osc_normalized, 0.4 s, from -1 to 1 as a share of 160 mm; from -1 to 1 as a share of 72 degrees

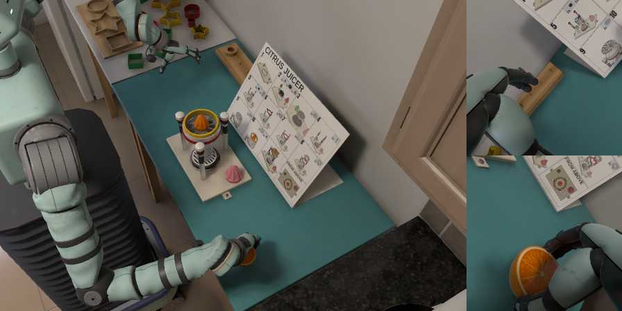R 353 -437 859, 0 0 -100, 94 34 0, 56, tips 13 6 105, 18 74 105, 3 75 105. L 459 160 992, 0 0 -100, -99 10 0, 81, tips 13 23 96, 18 -101 97, 4 -102 97. Base. Camera 93 -875 1999, 28 52 -81, 88 -48 -1

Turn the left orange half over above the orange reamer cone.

[0.044, 0.195, 0.475, 0.139, 0.057, 0.005, -0.02, 0.000, 0.000, 0.000, 0.000, 0.000, 0.000, 0.000, 0.000, 0.000, 0.000, 0.000, 0.000, 0.000, 0.000, 0.000, -1.00, 0.000, 0.000, 0.000, 0.000, 0.000, 0.000, 0.000, 0.000, 0.000, 0.000, 0.000, 0.000]
